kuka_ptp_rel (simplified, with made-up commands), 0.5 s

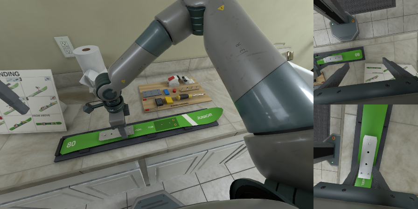R joints 116 1 -120 113 -74 55 9, 451 64 42, 0 0 -100, 100 1 0, 47. L joints 123 67 -92 120 -64 108 -123, 438 375 274, 0 0 -100, 0 100 0, 128. Torso joints 712. Base. Head -14 46. Camera 133 -16 524, 67 -16 -72, -23 -97 0

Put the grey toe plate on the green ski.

R: PTP_REL {A1 0.78, A2 0.25, A3 0.74, A4 -0.07, A5 1.16, A6 0.84, A7 -0.59}
R: GRIP(60.1)
L: PTP_REL {A1 0.03, A2 0.04, A3 0.02, A4 0.07, A5 0.03, A6 0.01, A7 0.04}
